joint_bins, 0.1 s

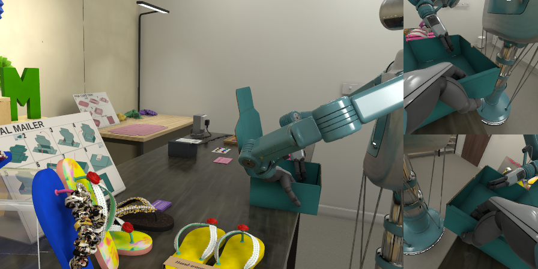R joints 49 28 -68 92 82 -74 -35, 349 -63 943, -26 -14 -96, -5 99 -13, 24, tips 15 28 124, 21 66 125, 4 69 125. L joints 67 37 -97 66 126 -80 -63, 345 208 938, -62 11 -78, 7 99 8, 27, tips 16 -26 124, 21 -68 125, 4 -68 125. Torso joints 440. Base. Camera 294 1310 1337, 32 -93 -19, -94 -33 4

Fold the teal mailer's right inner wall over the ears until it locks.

126 129 131 125 134 128 124 24 128 129 127 128 128 128 128 127 127 128 128 128 128 128 128 128 72 128 128 128 128 128 128 128 128 128 128 128 128 128
